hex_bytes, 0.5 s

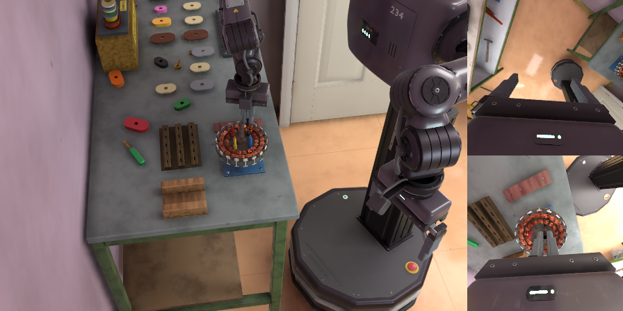R 11 1119 1082, 0 100 0, 98 0 -17, 7. L 258 801 514, 0 100 0, -53 0 85, 110. Base. Camera 1269, -2 76 65, 100 3 0

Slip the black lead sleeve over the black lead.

7FB7F892B800800800F5E800800800800800800000800800800
